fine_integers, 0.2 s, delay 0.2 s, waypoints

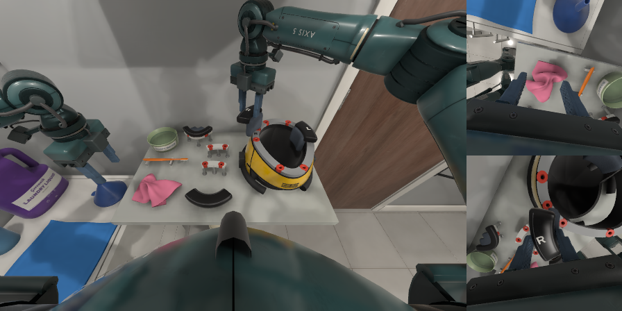R 535 -49 226, 0 -1 -100, -63 -77 0, 41. L 369 340 149, 0 0 -100, 100 0 0, 60. Base. Head 0 47. Camera 109 0 478, 68 0 -73, 0 -100 0
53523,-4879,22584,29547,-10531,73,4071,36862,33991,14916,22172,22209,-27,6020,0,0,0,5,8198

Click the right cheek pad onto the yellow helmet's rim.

52923,-8580,22484,30732,-6317,83,3140,36853,33924,14932,22139,22225,11,6020,11,36,-3,-2,8188
